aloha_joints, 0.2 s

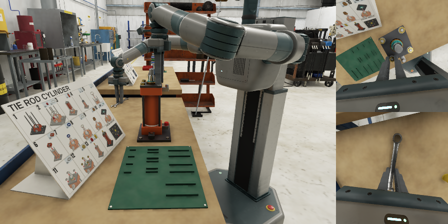R joints 103 81 -124 93 -89 68 -29, 485 -628 9, 0 0 -100, -65 76 0, 17. L joints 94 10 -75 102 -83 105 -135, 511 -46 253, 0 0 -100, -75 -66 0, 16. Torso joints 636. Base. Camera 962 745 430, -50 -80 -33, -85 53 1
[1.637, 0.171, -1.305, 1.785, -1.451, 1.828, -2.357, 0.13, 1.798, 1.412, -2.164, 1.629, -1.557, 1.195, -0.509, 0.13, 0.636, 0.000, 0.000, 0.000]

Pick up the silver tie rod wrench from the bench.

[1.722, 0.188, -1.413, 1.782, -1.389, 1.722, -1.955, 0.24, 1.796, 1.411, -2.165, 1.627, -1.557, 1.191, -0.511, 0.00, 0.636, 0.000, 0.000, 0.000]
